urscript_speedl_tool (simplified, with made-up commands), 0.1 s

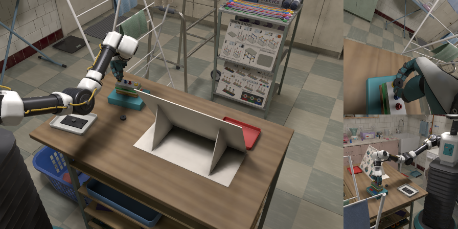R -247 861 1279, 0 100 0, -54 0 84, 20, tips 15 29 124, 23 64 125, 6 63 125, -10 41 57, -22 41 52. Base. Camera 993, 0 65 76, 100 1 0

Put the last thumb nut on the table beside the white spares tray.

speedl(in_tool([0.000, 0.000, 0.000, 0.00, 0.00, 0.00]), a=5)
rq_move(243)
set_thumb([0.000, 0.000, 0.000])
set_index([0.000, 0.000, 0.000])
set_middle([0.000, 0.000, 0.000])
set_ring([0.000, 0.000, 0.000])
set_little([0.000, 0.000, 0.000])
set_base([0.000, 0.000, 0.00])
